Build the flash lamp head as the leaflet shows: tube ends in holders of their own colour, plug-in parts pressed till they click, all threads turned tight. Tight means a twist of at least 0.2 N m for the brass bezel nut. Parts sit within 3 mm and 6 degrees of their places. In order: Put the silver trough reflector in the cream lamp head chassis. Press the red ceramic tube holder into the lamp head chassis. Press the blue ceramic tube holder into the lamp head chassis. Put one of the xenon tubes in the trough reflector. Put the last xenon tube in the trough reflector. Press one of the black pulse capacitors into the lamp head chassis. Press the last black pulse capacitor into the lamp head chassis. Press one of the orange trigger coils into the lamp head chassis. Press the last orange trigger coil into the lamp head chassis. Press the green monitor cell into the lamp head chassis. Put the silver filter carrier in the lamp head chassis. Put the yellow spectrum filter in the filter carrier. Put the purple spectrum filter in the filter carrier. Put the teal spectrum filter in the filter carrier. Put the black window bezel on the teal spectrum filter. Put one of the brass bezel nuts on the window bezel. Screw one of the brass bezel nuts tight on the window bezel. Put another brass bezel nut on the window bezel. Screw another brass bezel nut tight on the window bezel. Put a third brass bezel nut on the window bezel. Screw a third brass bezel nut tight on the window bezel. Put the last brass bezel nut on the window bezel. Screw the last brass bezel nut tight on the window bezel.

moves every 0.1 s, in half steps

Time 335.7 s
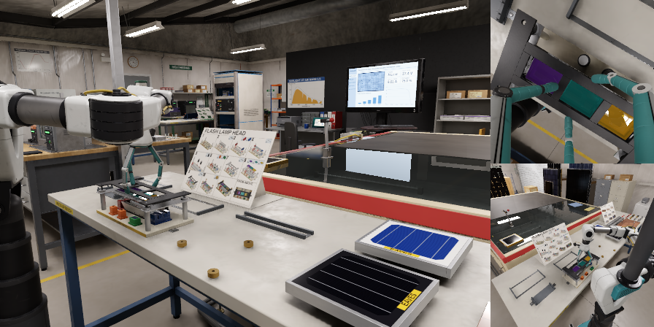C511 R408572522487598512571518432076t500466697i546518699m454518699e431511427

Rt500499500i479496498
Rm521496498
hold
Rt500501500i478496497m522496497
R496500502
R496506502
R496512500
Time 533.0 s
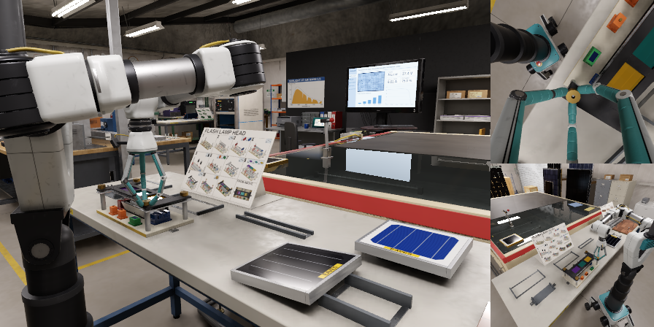C511 R426573481499600500572501569020t500485698i516507699m486508698e495487426

R500498502500648500500t500514495i478492492m517491494
R500496502500648500500t500516494i475490490m520490492e496478498
R500496502500650500500
R500496500500650498500
R500496500500650498500i475491491
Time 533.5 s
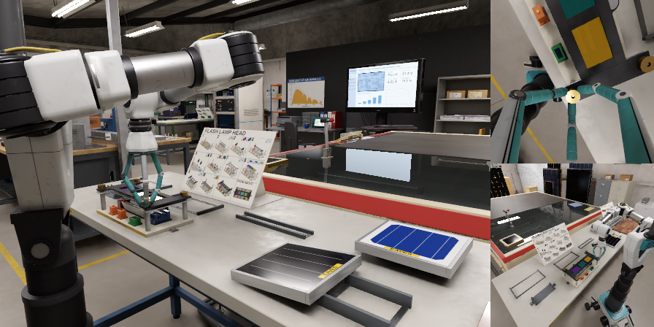C511 R426573481499600500597501475019t500485698i516507698m486507698e494483426

R502496500500650498500e494470497
R502496500500650500500
R502496498500648500500
R500496498500648500500i477491491m520492493e490466499
R500496498500648500500
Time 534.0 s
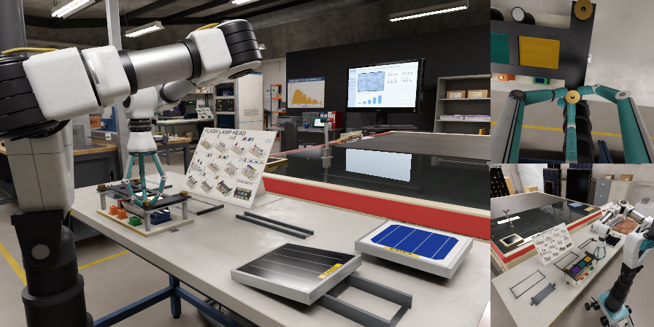C511 R426573482500600500529501404019t500485698i515508698m486506698e492478426

R500496498500650498500
R500496496500650500500
R500496496500650500500t500514495i478490491m520493492
R498496496500650500500e484460500
R498496496500648500500
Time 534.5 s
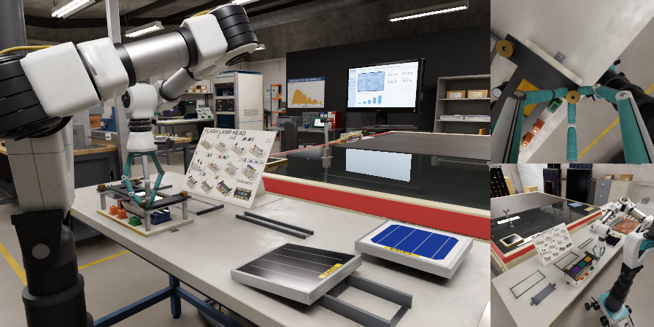C511 R426573482500600501441501420019t500486698i515508698m485507699e490471427

R498496496500648500500
R498496496500648500500
R496496496500650500500
R496496498500650500500e472448501
R496496498500624500500t500507498i489495496m511496497
